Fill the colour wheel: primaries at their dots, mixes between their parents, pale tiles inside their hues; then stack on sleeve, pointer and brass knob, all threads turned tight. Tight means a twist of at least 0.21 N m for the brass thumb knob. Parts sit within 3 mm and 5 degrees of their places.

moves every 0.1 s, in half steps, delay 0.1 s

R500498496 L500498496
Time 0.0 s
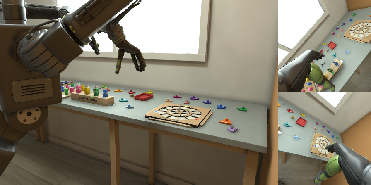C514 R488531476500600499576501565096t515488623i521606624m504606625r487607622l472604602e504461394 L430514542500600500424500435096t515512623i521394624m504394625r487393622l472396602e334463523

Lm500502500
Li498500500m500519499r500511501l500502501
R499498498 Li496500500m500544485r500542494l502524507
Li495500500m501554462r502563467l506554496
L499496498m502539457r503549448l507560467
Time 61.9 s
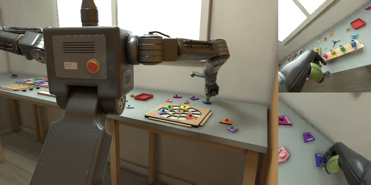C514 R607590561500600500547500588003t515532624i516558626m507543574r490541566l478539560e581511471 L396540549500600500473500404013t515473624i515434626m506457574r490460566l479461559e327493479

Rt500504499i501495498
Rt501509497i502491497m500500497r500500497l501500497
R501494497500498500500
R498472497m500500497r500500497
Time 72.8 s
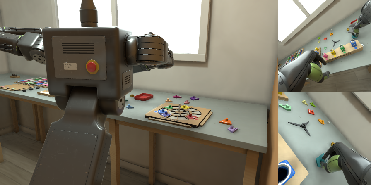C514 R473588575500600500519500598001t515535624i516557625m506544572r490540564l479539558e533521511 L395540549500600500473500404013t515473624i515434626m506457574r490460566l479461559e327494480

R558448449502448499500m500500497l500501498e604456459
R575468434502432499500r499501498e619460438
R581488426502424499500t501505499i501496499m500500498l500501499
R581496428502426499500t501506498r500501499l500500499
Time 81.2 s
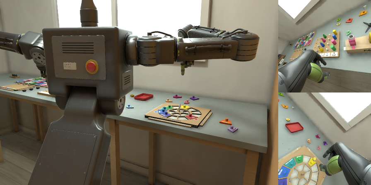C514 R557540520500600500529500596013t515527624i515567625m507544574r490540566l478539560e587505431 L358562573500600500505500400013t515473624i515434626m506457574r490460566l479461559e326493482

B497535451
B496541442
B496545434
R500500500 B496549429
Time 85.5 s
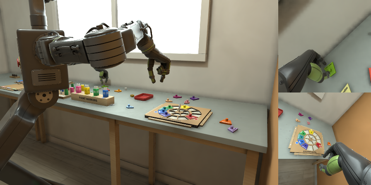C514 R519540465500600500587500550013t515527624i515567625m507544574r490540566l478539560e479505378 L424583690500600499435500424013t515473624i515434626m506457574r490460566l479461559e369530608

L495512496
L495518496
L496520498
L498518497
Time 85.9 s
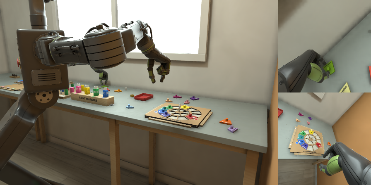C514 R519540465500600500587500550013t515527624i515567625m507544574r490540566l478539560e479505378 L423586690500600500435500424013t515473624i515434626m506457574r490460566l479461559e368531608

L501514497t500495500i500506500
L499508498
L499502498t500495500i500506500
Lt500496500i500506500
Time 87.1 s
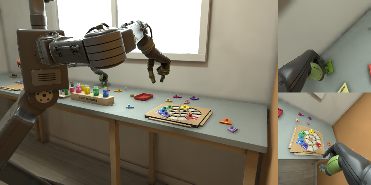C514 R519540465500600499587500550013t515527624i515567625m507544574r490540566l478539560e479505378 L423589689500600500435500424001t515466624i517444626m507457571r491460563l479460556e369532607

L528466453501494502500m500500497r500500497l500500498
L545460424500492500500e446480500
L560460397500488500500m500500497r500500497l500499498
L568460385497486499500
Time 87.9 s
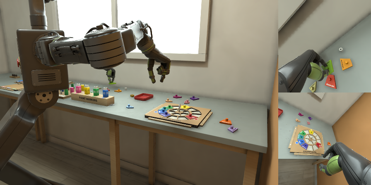C514 R519540464500600500587500550013t515527624i515567625m507544574r490540566l478539560e479505378 L446575653499600501448501415001t515466624i517444625m507456564r490459557l478459552e359529607

L573474384497486499500
L569486389500488500500e577524492
L562494400500488500500t502491498r500499499e577520489
L554496414498488501500
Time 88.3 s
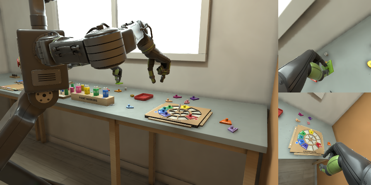C514 R519540464500600500587500550013t515527624i515567625m507544574r490540566l478539560e479505378 L462571628500600501457501410001t515466624i517444625m507455563r490458557l478458551e373535606

L541498436498492501500
L527500456500496500500
L513498476500498500500
L504498488
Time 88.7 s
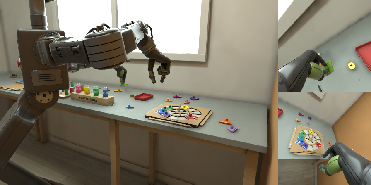C514 R519540464500600500587500550013t515527624i515567625m507544574r490540566l478539560e479505378 L471571616499600501462500407001t516465624i517443625m507455563r490458556l478458551e386538603

hold
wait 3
L498498501
L497498502
hold
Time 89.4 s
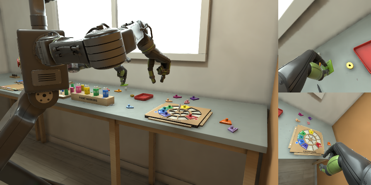C514 R519540464500600500587500550013t515527624i515567625m507544574r490540566l478539560e479505378 L471571615499600501462500407001t516465624i516443625m507455563r490458556l478458551e387539603

hold
hold
B502497500
B507488500
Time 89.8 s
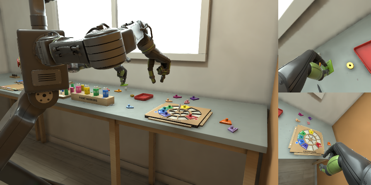C514 R519540464500600500587500550013t515527624i515567625m507544574r490540566l478539560e479505378 L471571615499600501462500407001t516465624i516443625m507455563r490458556l478458551e387539603

B515476500
B522465500
B528457500
B531451500
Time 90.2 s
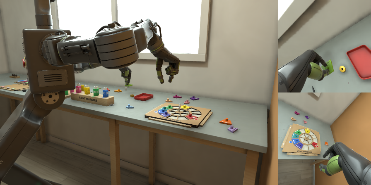C514 R530540458501600499587500550013t515527624i515567625m507544574r490540566l478539560e488505373 L482571609500600500462500407001t516465624i516443625m507455563r490458556l478458551e396539598

B532449500
B531450500
B529455500
B524463500
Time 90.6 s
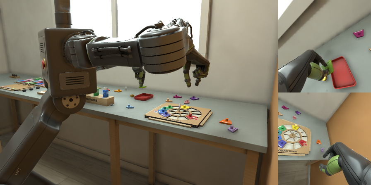C514 R554541445500600500587500550013t515527624i515567625m507544574r490540566l478539560e511505361 L506571596499600501462500407001t516465624i516443625m507455563r490458556l478458551e419539586

B517473500
B509485500
hold
hold
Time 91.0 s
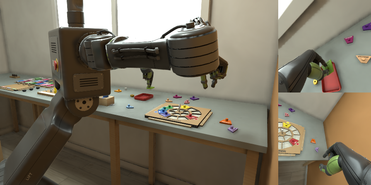C514 R565541440500600500587500550013t515527624i515567625m507544574r490540566l478539560e524505354 L517571591499600501462500407001t516465624i516443625m507455563r490458556l478458551e431538579

hold
hold
L507498496500500500500
hold
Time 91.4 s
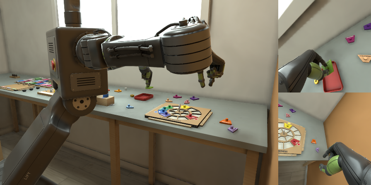C514 R563540441500600499587500550013t515527624i515567625m507544574r490540566l478539560e523505355 L515571592499600500462500407001t516465624i516443625m507455563r490458556l478458551e431539579

hold
L496498500
hold
hold
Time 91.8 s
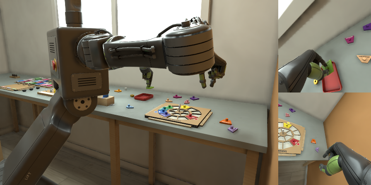C514 R564540440500600500587500550013t515527624i515567625m507544574r490540566l478539560e523505354 L516571591499600500462500407001t516465624i516443625m507455563r490458556l478458551e432539579

L506498487500498500500
L518498468502496499500
L535498442503492498500
L550498419503488498500
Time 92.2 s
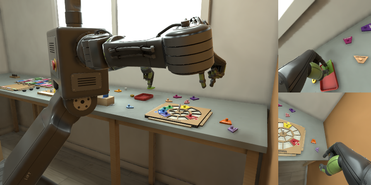C514 R564540440500600500587500550013t515527624i515567625m507544574r490540566l478539560e523505354 L519571587500600501465501407001t516465624i516443625m507455563r490458556l478458551e434539578

L560498401504486500500
L566498393504486500500e602508441
L568498387504484500500e603502431
L565496391505484497500e598498423
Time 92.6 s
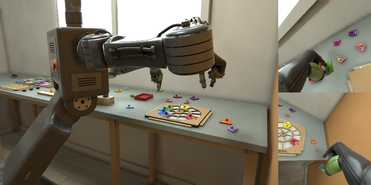C514 R564540440500600500587500550013t515527624i515567625m507544574r490540566l478539560e523505354 L532571565500600504474504403001t516465624i516443625m507455563r490458556l478458551e453543568

L563498395503486498500e590480425
L558500402503488498500e585460431
L550500419504488500500e569460436
L540506434502490499500e554476438
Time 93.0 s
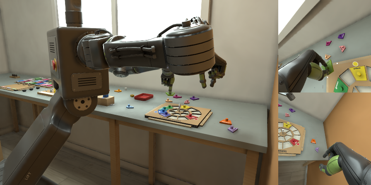C514 R564540440500600500587500550013t515527624i515567625m507544574r490540566l478539560e523505354 L546571543501600508485508402001t516465624i516443625m507455563r490458556l478458551e473538552

L528524453502494499500
L515544470502496499500
L505550485
L501544495
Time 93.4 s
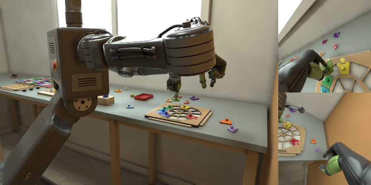C514 R564540440500600500587500550013t515527624i515567625m507544574r490540566l478539560e524505355 L552578534500600510490510401001t516465624i516443625m507455563r490458556l478458551e481537541

L499528498
L498512501
Lt501491497i500508498r500499500
hold
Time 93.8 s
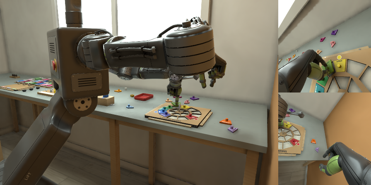C514 R564540440500600500587500550013t515527624i515567625m507544574r490540566l478539560e524505355 L553583534501600510490510401001t516465624i516443625m507455562r490458556l478458551e481540539

hold
Lt501494498i501508498m500500501
Li501508497
Lr500500501l500501501
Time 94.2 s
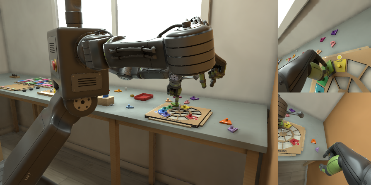C514 R564540440500600500587500550013t515527624i515567625m507544574r490540566l478539560e524505355 L553583534501600510490510401001t516465624i516443626m507456563r490457556l478458551e481540539

Lt501493498m500500501
hold
hold
L498504497503502498500
L498510497508506498500
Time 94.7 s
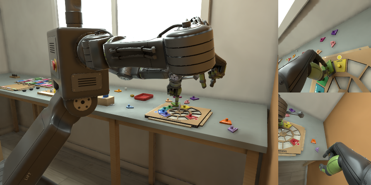C514 R564540440500600500587500550013t515527624i515567625m507544574r490540566l478539560e524505355 L552583534501600510490510401001t516465624i516443626m507455564r490457557l478459552e481540539

L498512497
L497508499
L498504497
L497500495499500498500
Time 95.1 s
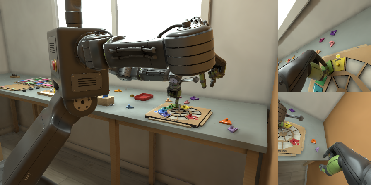C514 R564540440500600500587500550013t515527624i515567625m507544574r490540566l478539560e524505355 L553586533502599513487513402001t516465624i516443626m507455564r490457557l478459552e480542538

L497500499493500500500
L498502504486500499500
L498504504488500500500
L498504504493500500500
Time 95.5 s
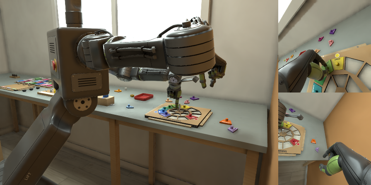C514 R564540440500600500587500550013t515527624i515567625m507544574r490540566l478539560e524505355 L553587533502600508487508401001t516465624i516443626m507455564r490457557l478459552e480542539

hold
hold
hold
L498498501500498500500t500495498i501506498
Lt500498500i500502500
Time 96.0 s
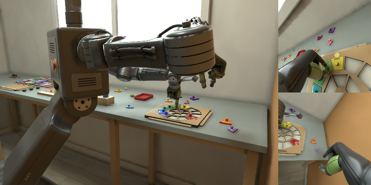C514 R564540440500600500587500550013t515527624i515567625m507544574r490540566l478539560e524505355 L553587533502600505487505401001t516465624i516443626m507455564r490457557l478459552e479543540

Lt500501500i500499500
L496494500t500503500i499497500
L496476500t500505500i499496500
L492458507500502500500
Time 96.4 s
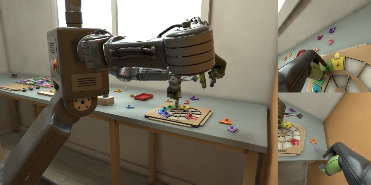C514 R564540440500600500587500550013t515527624i515567625m507544574r490540566l478539560e524505355 L553587533502600505488505401004t515467624i516441626m507455564r490457557l478459552e479542539

L479458524t500501500i500496499m500500502r500501502l500500502e490482534
L464470545t500503500i500495499m500499504l500500503
L442484570498498501500m500500505r500503504l500500503e455490576
L424494587m499500504r500502504l501502505e435492590
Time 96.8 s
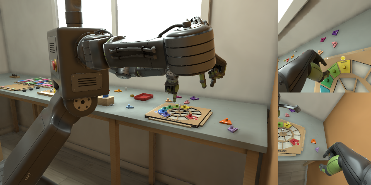C514 R564540440500600500587500550013t515527624i515567625m507544574r490540566l478539560e524505355 L549580538502600505487505401010t515470624i515436625m507455566r490458559l478459554e477540546

L415498600498498501500m500502505r500502504l501502503e419496590
L413500601498498501500m500501504r500500502l501501503e411498581
L413498601498496501500m500501503r500500502e408496571
L415498600m500500502r500500502e403492565
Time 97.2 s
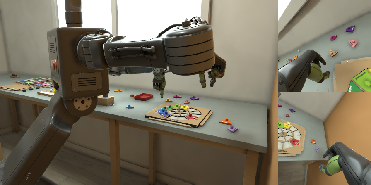C514 R564540440500600500587500550013t515527624i515567625m507544574r490540566l478539560e523505354 L532579558502600504489504401013t515473624i515433625m507457572r490461563l479461558e460539566

L415498600498498501500l500500501e399488558
L415500600498498501500r500499501e399482549
L413498601
L415498600498498501500
